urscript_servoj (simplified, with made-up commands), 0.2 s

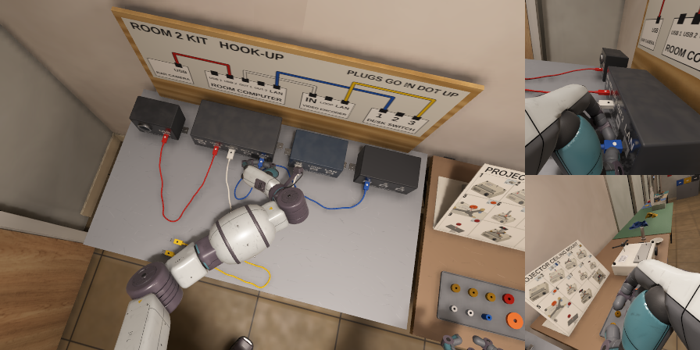R joints 16 15 -9 136 -5 -88 85, 606 -197 276, 59 43 -69, 57 -82 -2, 14, tips 24 34 133, 26 82 135, 9 54 93. L joints 30 32 -27 87 -18 -102 149, 681 508 33, 54 39 -75, 53 -85 -6, 4, tips 24 -38 134, 27 -68 137, 9 -56 79. Torso joints 555. Base. Camera 402 260 1160, 22 18 -96, 65 -76 0
right: servoj([0.2849, 0.2674, -0.1587, 2.3754, -0.0918, -1.5387, 1.4877])
right: rq_move(226)
right: set_thumb([0.024, 0.034, 0.133])
right: set_index([0.026, 0.082, 0.135])
right: set_middle([0.009, 0.054, 0.093])
left: servoj([0.5281, 0.5636, -0.4752, 1.5133, -0.3182, -1.7785, 2.5993])
left: rq_move(247)
left: set_thumb([0.024, -0.038, 0.134])
left: set_index([0.027, -0.068, 0.137])
left: set_middle([0.009, -0.056, 0.079])
set_torso([0.555])
set_base([0.000, 0.000, 0.0000])

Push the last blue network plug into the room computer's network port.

right: servoj([0.2861, 0.2666, -0.1605, 2.3718, -0.0928, -1.5382, 1.4878])
right: set_middle([0.009, 0.055, 0.092])
left: servoj([0.5426, 0.5559, -0.4748, 1.4869, -0.3202, -1.7705, 2.5984])
left: rq_move(255)
left: set_thumb([0.029, -0.066, 0.119])
left: set_index([0.033, -0.042, 0.118])
set_base([0.000, 0.000, 0.0002])
